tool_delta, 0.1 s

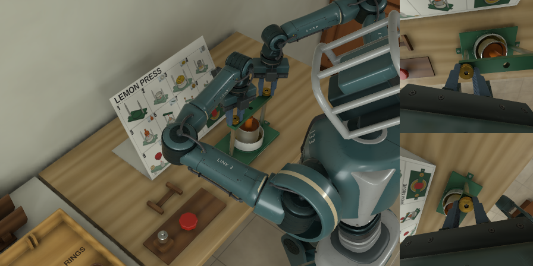R 224 994 1120, 0 100 0, 100 0 1, 27. L 113 993 991, 0 100 0, 86 0 51, 27. Base. Camera 2033, 1 73 68, 100 -1 0

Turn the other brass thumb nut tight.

R500500499500500502515 L498500501500500503515 B500500500
